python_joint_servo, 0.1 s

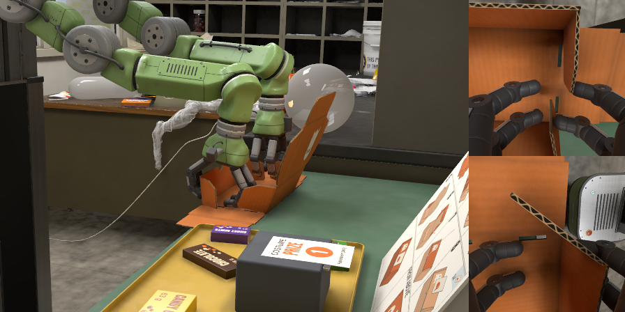R joints -13 20 23 41 42 -116 -127, 521 -77 6, -18 2 -98, -98 2 18, 46, tips 19 -30 130, 18 32 131, -18 32 131, -18 -32 131. L joints -13 23 28 36 33 -106 -47, 591 83 39, 0 0 -100, 5 100 0, 31, tips 19 32 138, 18 -15 141, -18 -12 140, -18 15 131. Torso joints 767. Base. Camera 935 -1198 369, -31 93 -22, 95 32 3
right.servo_j([-0.232, 0.347, 0.409, 0.723, 0.739, -2.023, -2.214])
right.gripper.move(0.046)
right.move_thumb(0.019, -0.030, 0.130)
right.move_index(0.018, 0.032, 0.131)
right.move_middle(-0.018, 0.032, 0.131)
right.move_ring(-0.018, -0.032, 0.131)
left.servo_j([-0.222, 0.403, 0.491, 0.627, 0.581, -1.842, -0.818])
left.gripper.move(0.031)
left.move_thumb(0.019, 0.032, 0.138)
left.move_index(0.018, -0.015, 0.141)
left.move_middle(-0.018, -0.012, 0.140)
left.move_ring(-0.018, 0.015, 0.131)
torso.move(0.767)
base.move(0.000, 0.000, 0.000)

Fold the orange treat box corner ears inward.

right.servo_j([-0.231, 0.372, 0.380, 0.692, 0.735, -2.012, -2.224])
right.gripper.move(0.047)
right.move_thumb(0.019, -0.033, 0.132)
right.move_index(0.018, 0.030, 0.131)
right.move_ring(-0.018, -0.034, 0.134)
left.servo_j([-0.222, 0.409, 0.487, 0.623, 0.580, -1.840, -0.819])
left.gripper.move(0.035)
left.move_thumb(0.019, 0.033, 0.139)
left.move_index(0.018, -0.018, 0.144)
left.move_middle(-0.018, -0.002, 0.137)
left.move_ring(-0.018, 0.014, 0.130)
